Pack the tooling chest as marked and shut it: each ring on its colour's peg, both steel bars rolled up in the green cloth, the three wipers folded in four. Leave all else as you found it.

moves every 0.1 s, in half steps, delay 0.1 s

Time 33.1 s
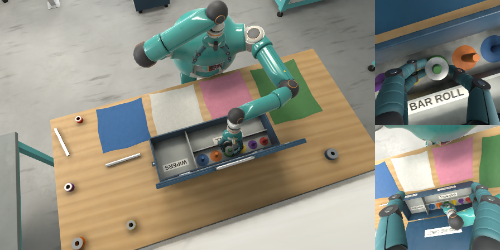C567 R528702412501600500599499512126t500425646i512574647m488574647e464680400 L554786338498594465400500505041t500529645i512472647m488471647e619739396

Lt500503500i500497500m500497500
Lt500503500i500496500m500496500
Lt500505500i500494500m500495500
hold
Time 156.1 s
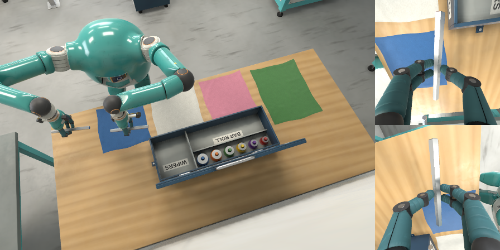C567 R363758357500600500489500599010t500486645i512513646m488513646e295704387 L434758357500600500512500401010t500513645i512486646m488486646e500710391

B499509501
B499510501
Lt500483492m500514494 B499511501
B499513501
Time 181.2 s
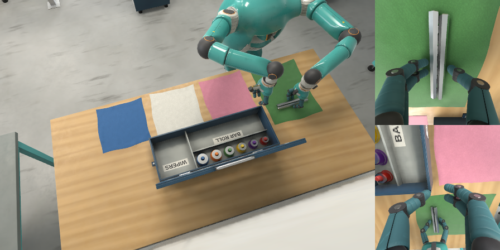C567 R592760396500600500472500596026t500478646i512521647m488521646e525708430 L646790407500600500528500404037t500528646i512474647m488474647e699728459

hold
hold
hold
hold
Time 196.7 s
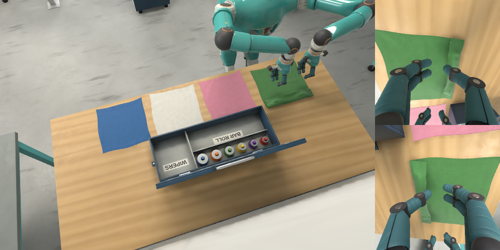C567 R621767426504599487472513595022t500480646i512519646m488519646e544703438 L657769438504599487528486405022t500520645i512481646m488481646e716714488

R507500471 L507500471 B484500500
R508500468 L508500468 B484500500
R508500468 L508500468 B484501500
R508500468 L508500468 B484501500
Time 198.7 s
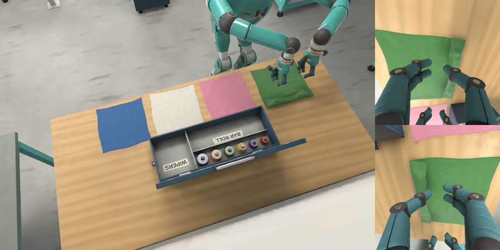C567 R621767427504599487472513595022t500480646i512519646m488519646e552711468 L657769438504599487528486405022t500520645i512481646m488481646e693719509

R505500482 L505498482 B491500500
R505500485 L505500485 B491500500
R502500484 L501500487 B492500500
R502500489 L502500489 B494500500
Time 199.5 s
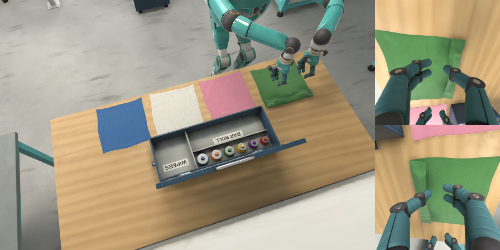C567 R621767427504599487472513595022t500480646i512519646m488519646e555713474 L657769438504599487528486405022t500520645i512481646m488481646e687720513

R501500497 L501500497
hold
hold
hold
R502502492493500497500t500505500i500495500m500496500 L502502492493500497500t500495500i500504500m500504500
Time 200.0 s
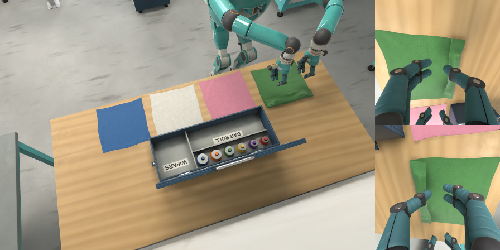C567 R621767427504599487472513595022t500480646i512519646m488519646e556713475 L657769438504599486528486405022t500520645i512481646m488481646e687720513

R506502484485500495500 L502502482485500495500
R510504475478500495500t500505500m500496500 L506504472478500495500i500504500
R512506468471500493500t500505500i500495500m500496500 L506506465471500493500t500495500i500505500m500504500
R515506464470500491500t500505500i500495500m500496500 L505506461470500491500t500495500m500504500
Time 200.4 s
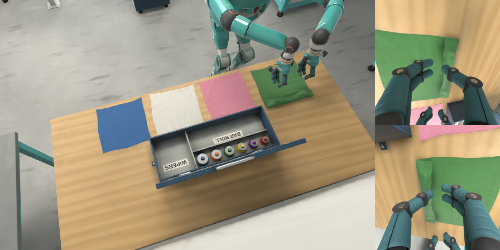C567 R623768422507597475473526593013t500485646i512514646m488516646e553712475 L658770433507596474527473408014t500515645i512484646m488484646e689720514

R514506462467500490500t500505500i500495500m500496500 L505506461470500491500i500505500m500504500
R514506462467500490500t500505500i500495500m500496500 L505506461468500492500t500495500i500505500m500504500
R514506462468500492500t500505500i500495500m500496500 L505506461467500490500t500495500i500505500m500504500
R513508465468500492500t500505500i500495500m500496500 L506508462467502490500i500505500m500504500
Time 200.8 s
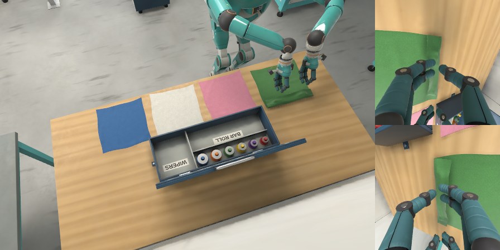C567 R626769414513587453476549584002t500491646i512509647m488511646e551713474 L660771424514587453525451416004t500510645i512490647m488489646e691721514

R512510468468498492500i500496500m500496500 L506508465468502492500t500496500i500505500m500504500
R510512467470498491500m500495500 L507510467468500492500i500504500m500504500
R510516467469500489500m500495500 L506514465467500490500i500503500m500504500
R511522466467500490500t500504498i500497498m500498499 L506522465467500490500t500497499i500502499m500502499
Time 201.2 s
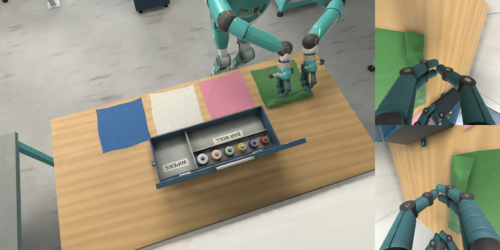C567 R629771406519573434480568570000t500494646i512505647m488507647e550715473 L661772416519573434520431430000t500506645i512494647m488493646e693725515

R511528466468500492500t500506497i500495498m500497498 L506528465468500492500t500493497i500505498m500504498
R511532469468500492500t500509496i500493497m500496498e508530495 L507532467468500492500t500489495i500508496m500507497
R508534473468500492500t500505498i500496499m500498499e510536493 L507532471468500492500t500492496i500506497m500505498
R507528478474498493500t500502499i500498499m500499500e507532493 L505526478474500493500t500498499i500502499m500501500
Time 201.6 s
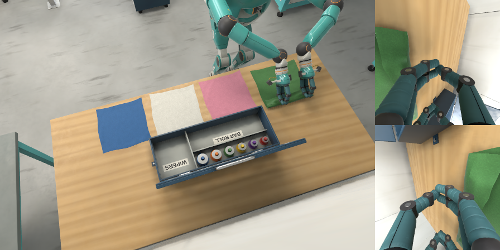C567 R631776398523554419485584552000t500496645i512504646m488505646e552721472 L663778408524554419515416448000t500503645i512496646m488495646e693733514

R505520485481498493500m500501500 L503520486482500495500
R503508493m500500499 L502508492489500498500
Rm500499500 Lt500498499
Ri500497499m500499500
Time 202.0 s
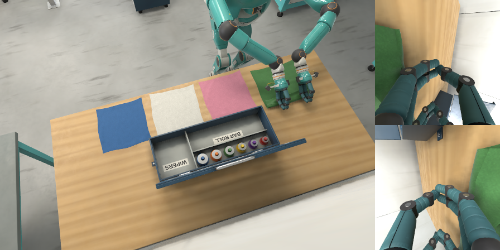C567 R632780396525544414488590542000t500496645i512504646m488506646e553725471 L664782405525544414512410458000t500504645i512495646m488495646e692737513

hold
hold
R499504498 L500504500
R500506500 L500506500
R500510500 L500512500
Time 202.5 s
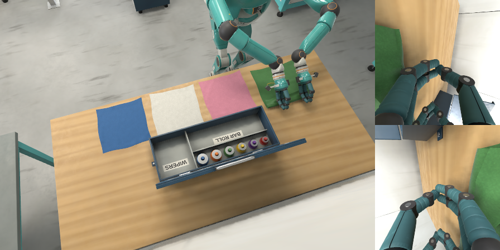C567 R632780396525544414488590542000t500496645i512504646m488506646e553725471 L664782405525544414513410458000t500504645i512495646m488495646e692737513

R500514500 L500514500
R500516500 L500516500
R500514500t500507497i500494498m500496498 L500514500t500496498i500503499m500502499e496500498
R500516500t500511495i500492496m500494497 L500514500t500492497i500506498m500505498
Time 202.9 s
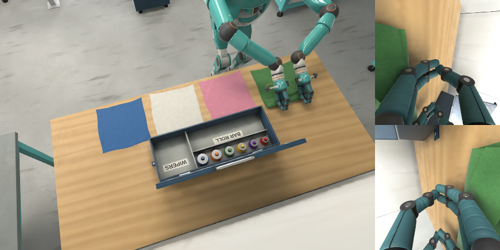C567 R632783395525544414488590542000t500496645i512504646m488505646e553727471 L664785405525544414513410458000t500504645i512496646m488495646e692739513

R500516500i500492496 L500514500t500490495i500508497m500506497
R500516500
Ri500493497 Lm500505497
L502512499
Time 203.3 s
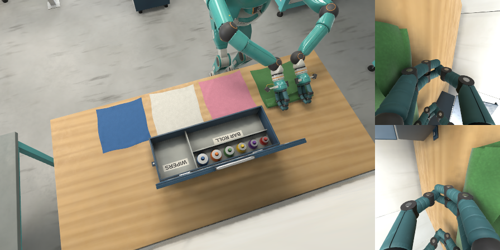C567 R632783396525544414488590543000t500497645i512502646m488503645e553728471 L663785406525544414513410458000t500503645i512497646m488497645e692738513

R500516500498500501500
Lm500505498
L502512499499500498500
hold
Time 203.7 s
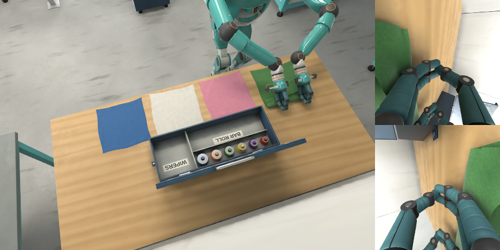C567 R632783396525544414488590543000t500497645i512502646m488502645e553728471 L663785406525544414513410458000t500503645i512497646m488497645e692738513

Li500507497
hold
Lt500490495
L502510499
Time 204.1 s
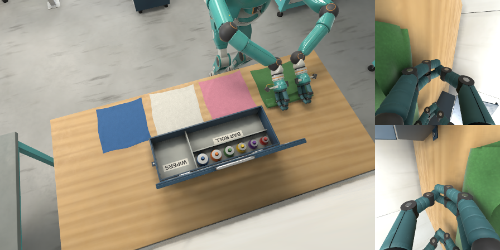C567 R632783396525544414488590543000t500497645i512502646m488502645e553728471 L663785406525544414512410458000t500503645i512498646m488497646e692738513

hold
hold
hold
hold
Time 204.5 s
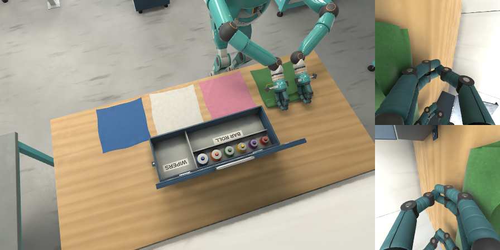C567 R632783396525544414488590543000t500497645i512502646m488502645e553728471 L663785406525544414512410458000t500503645i512498646m488497646e692738513

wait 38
R500508500 L502508499
R500504500 L501506502
R497502507 L500504507
R495502518 L498504516
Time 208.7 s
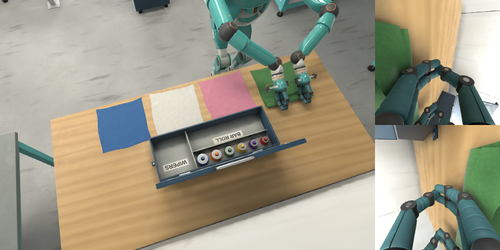C567 R632783396525545414488590543000t500497645i512502646m488503645e553727471 L663785406525544414512410458000t500503645i512498646m488497646e692738513

R493502522 L495502522
R494502523e491488501 L494502523
R494502523 L494504523
R494502523 L494504523
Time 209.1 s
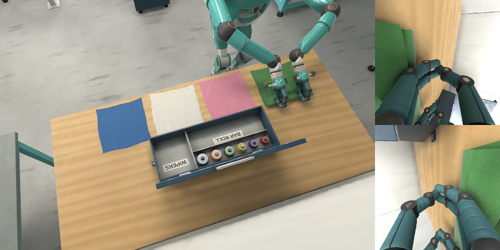C567 R630783401525544414488590542000t500497645i512503646m488503645e550725471 L662785411525544414512410458000t500503645i512497646m488497646e695738515

R494504523 L494504523
R494504523 L495504525
R494504523 L495504525
R494504523503500501500 L494504523503500501500
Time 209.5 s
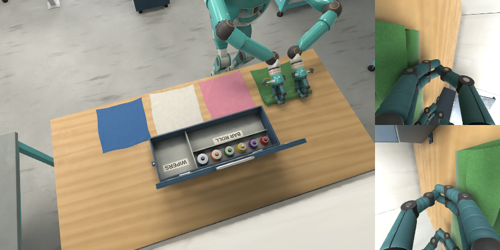C567 R629783406525544414488590542000t500497645i512503646m488503645e548724471 L661785416525544414512410458000t500503645i512497646m488497646e697738516

R494502523507500503500 L493504522507500503500
R494504523511500502500 L495504522511500502500e505484504
R495502518511500502500 L497502517511500502500e501480502
R496500512509500503500 L496502512509500503500
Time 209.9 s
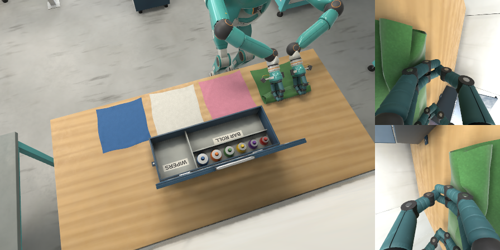C567 R627783411525549417486587547000t500497645i512503646m488504645e546722471 L659786421524549416514413453000t500503645i512497646m488497646e698735517

R499500506507500503500
L499500503503500501500
R500502500
hold
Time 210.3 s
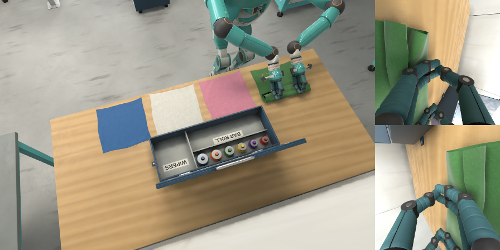C567 R627783412524553418485585550000t500497645i512503646m488504645e546721471 L659786422524553418515415450000t500503645i512497646m488497646e698734517

hold
R500500500
hold
hold
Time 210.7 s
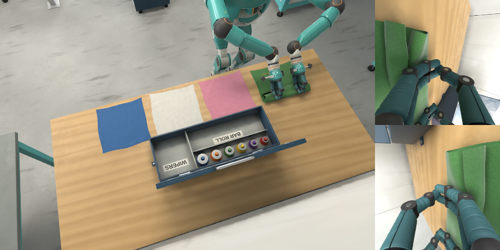C567 R627783412524553418485585551000t500497645i512503646m488504645e546721471 L659786422524553418515415450000t500503645i512497646m488497646e698734517

hold
hold
hold
hold
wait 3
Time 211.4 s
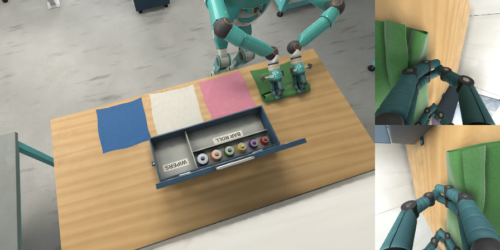C567 R627783412524553418485585550000t500497645i512503646m488504645e546721471 L659786422524553418515415450000t500503645i512497646m488497646e698734517

hold
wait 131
R499502506504502499500 L498502504504500499500
R497502509508502502500 L497502509508500502500
R495504515515500505500e501482504 L495504515515500505500
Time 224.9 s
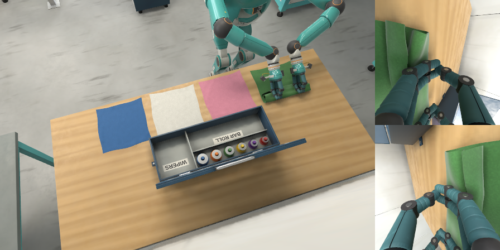C567 R627784413523555420485583553000t500497645i512503646m488504645e546721471 L658786423523555420515417447000t500503645i512497646m488497646e698733517

R495506518518500505500 L496506519518500505500
R494504520518500505500 L496504519518500505500
R493504522518500505500 L494506520518500505500
R493506522515500505500 L495506522515500505500
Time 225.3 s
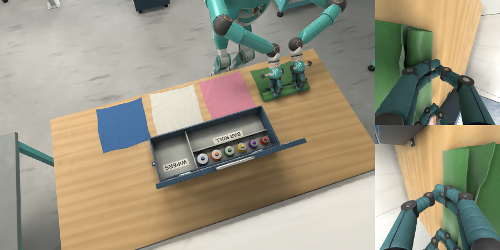C567 R625784418521566428482575563000t500497645i512503646m488503645e545717472 L657787427521566428519425437000t500503645i512498646m488498646e699731518

R494504523509500503500 L495506525511500502500
R494504523 L494506523
R494504520501500502500 L495506522
R495502518 L497504517
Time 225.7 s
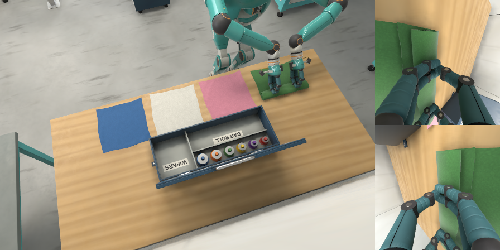C567 R624785422520569431481572566000t500497645i512503646m488503645e544716473 L656787432520569431519428433000t500503645i512498646m488497646e700730518

R496502512 L498504511
R499502506 L499504506
hold
R500502500
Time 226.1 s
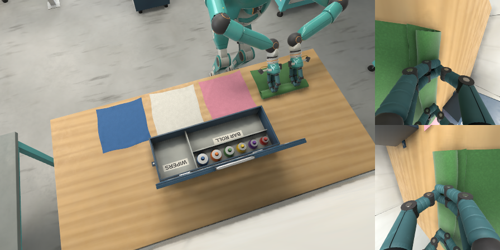C567 R623785425520569431481572566000t500497645i512503646m488503645e543716473 L655787434520569431519428433000t500503645i512498646m488497646e701730519

hold
hold
hold
hold
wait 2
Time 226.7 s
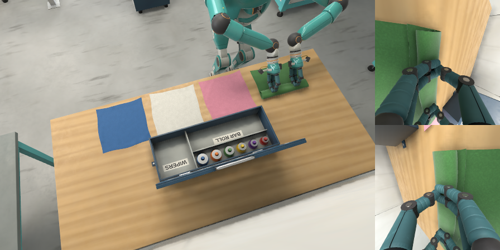C567 R623785425520569431481572567000t500497645i512503646m488503645e543716473 L655787434520569431519428433000t500503645i512498646m488497646e701730519

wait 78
R500490500497500499500 L502492499497500499500e502490503
R501480497493500497500 L502482499492500498500
R506476484485500495500 L505476485485500495500
R511482469480500494500 L509482470478500493500
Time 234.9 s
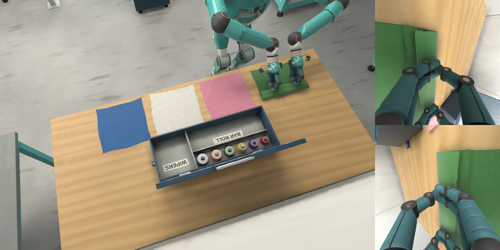C567 R624782424521566428482575564000t500497645i512503646m488504645e543714473 L655785434521566428519425436000t500503645i512497646m488497646e701728520

R513488458477500494500e513508498 L512488456477500494500
R512494453476500492500t500505498i500495498m500498499 L512494453477500494500t500497498i500503498m500501499
R514496455476500492500t500501499i500499499m500501500 L512496453476500492500t500500499i500501499m500499500
R512502456477500494500t500499500i500500499m500502501 L512500456477500494500t500501500i500499500m500498500e489522491
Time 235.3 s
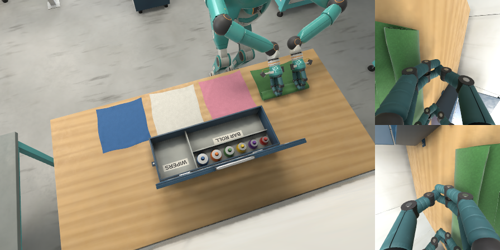C567 R627779413524550417486586548000t500497645i512503647m488504645e546718472 L658782423524550417514413452000t500504645i512497646m488496646e699733518

R509510470483498497500 L507512471483500497500t500499499i500501499m500499500e490516492
R504518488t500501499 L504518488m500501500e495514496
R500518500m500499500 L501520497
R499514503i500498500 L499514503
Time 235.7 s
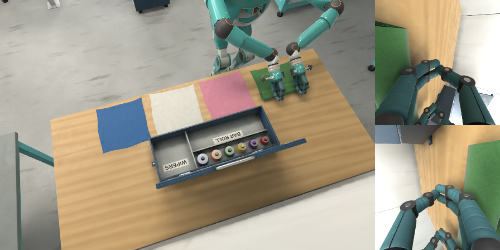C567 R628782409525544414488590542000t500496645i512504646m488506646e547722471 L660784419525544414512410458000t500504644i512496646m488495646e698735517

R496510512t500502500i500497500 L496508512t500496499i500503499m500502499
R494504520t500506498i500494499m500497499 L495504522t500491497i500507498m500505498
R493502526t500511495i500491496m500495497 L493504526t500489496i500508497m500506497
R493502526 L493504526
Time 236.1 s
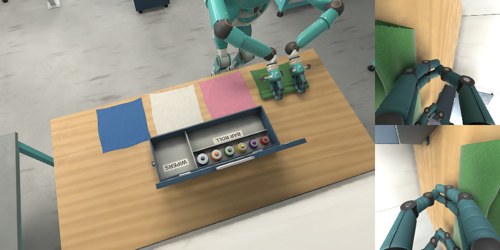C567 R627783413525544414488590542000t500497645i512503647m488504646e546723471 L659785423525543413512410458000t500503645i512497646m488497646e699737517

R492502527m500495497 L493502526
R492504527e497490502 L493504529
R492504524e498494501 L494504528m500506497
R492504524e498496501 L493506526
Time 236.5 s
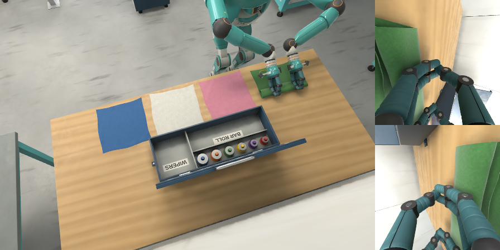C567 R625782419525544414488590542000t500497645i512502646m488503645e545721471 L657785429525544414512410458000t500502645i512497646m488497646e701736519

R492504524503502501500e496496501 L493506526503500501500e505494504
R492504527507502503500e496496501 L493504526507500500500e505490504
R492504524512500504500m500496498e492488503 L495504525511500502500t500490495e502486503
R493504522517500503500 L495504522517500503500
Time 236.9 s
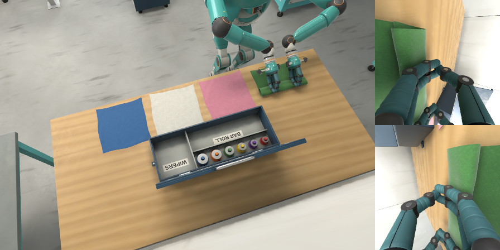C567 R624783424524548416487588546000t500497645i512502646m488503645e543719472 L655785434524548416513412454000t500502645i512497646m488497646e702734520

R494502520519500504500 L494504520520500506500
R494502520519500507500 L494504520520500506500
R494502520519500507500 L494502520520500506500i500508496
R494502520520500506500 L494502520520500506500
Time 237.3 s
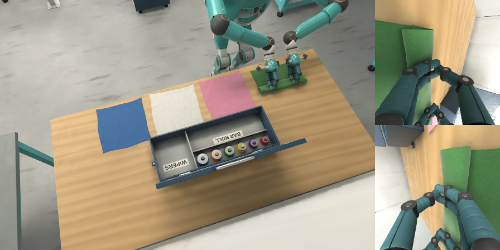C567 R622784428523559423484581557000t500497645i512502646m488503645e542717472 L654786438522559423517419443000t500502645i512497646m488497646e702732520

R494502520518500505500 L494504520518500505500
R493502522515500505500 L495502522515500505500
R492500524509500503500e496484505 L495502525
R494500523 L494502523503500501500
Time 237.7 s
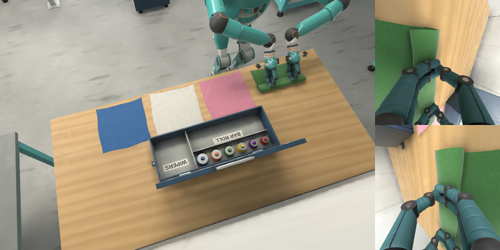C567 R621784434520569431480572566000t500498644i512502646m488503645e540713473 L653787444520569430520428434000t500502645i512497646m488497646e703729521

R496498519 L493500519
R495500515 L497500514
L498500508
hold
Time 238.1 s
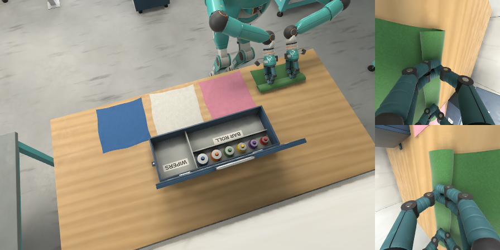C567 R620784437520569431480572566000t500498644i512503646m488504645e540713473 L652787447520569431520428433000t500502645i512497646m488497646e704729522

hold
Rt500503499i500497499m500499500
Rt500499500i500500499m500502501
Ri500501500
Rt500499500
Rt500505498i500496499m500498499
Rt500509496i500492497m500495498
Rt500511495i500491496m500494497
Ri500491496m500494497
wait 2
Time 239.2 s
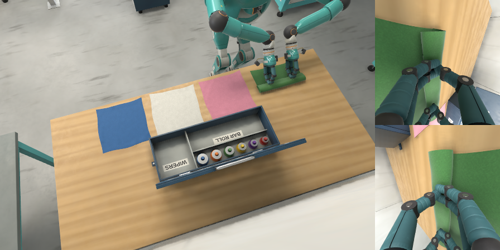C567 R620784437520569431480572566000t500497645i512504646m488506646e540713473 L652787447520569431519428433000t500502645i512497646m488497646e704729522

hold
Rt500499500i500499499m500501500
Rt500498501i500500499m500502501
Rt500498500
Rt500504498i500496498m500498499
Rt500508496i500492497m500494497
Rt500510496i500491497m500493497
hold
Rt500509496
hold
Rt500500499i500498499m500499500
Rt500497501i500501500m500502501
Rt500497500
Rt500505498i500495498m500497499
Rt500509495i500492496m500494497
Rt500510495i500491496m500493497
Rt500509496
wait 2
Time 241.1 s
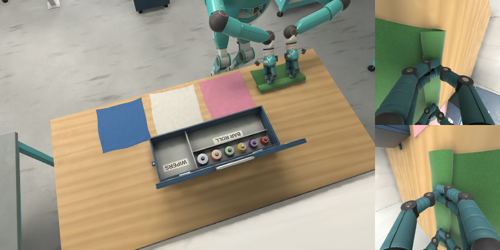C567 R620784437520569431480572566000t500496644i512504646m488506646e540713473 L652787447520569431519428433000t500502645i512497646m488497646e704729522

Rt500502498i500497498m500498499
Rt500498500i500501500m500501500
Rt500498500
Rt500500499i500499500
Rt500503499i500497499m500499499
Rt500507497i500493497m500495498
Rt500510496i500492496m500493497
Ri500491496
hold
hold
Rt500501499i500498499m500499500
Rt500498500i500500499m500501500
hold
hold
Ri500499500m500499500
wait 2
Rt500502500i500498500
Rt500505498i500495498m500497499
Rt500509497i500492497m500494498
Rt500509496i500492496m500493497
Rt500509496i500491496
Ri500492496
hold
Rt500501499i500498498m500499499
Rt500498501i500500499m500501501
Rt500498500m500501500
Rt500501500i500498500m500499500
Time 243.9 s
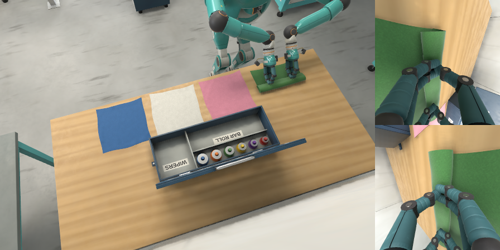C567 R620784437520569431480572566000t500498644i512504646m488505646e540713473 L652787447520569431519428433000t500502645i512497646m488497646e704729522

Rt500506498i500494498m500496498
Rt500509496i500491497m500493497
Rt500509496i500491496
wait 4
Rt500500499i500498499m500499500
Rt500497501i500500499m500501501
Rt500497500i500500499m500501500
Rt500503499i500496499m500498499
Rt500508496i500493497m500495497
Rt500510496i500491497m500493497
hold
hold
Ri500492496
Rt500501499i500497498m500498499
Rt500498500i500500499m500501500
Rt500497500
Rt500501500i500498499m500499500
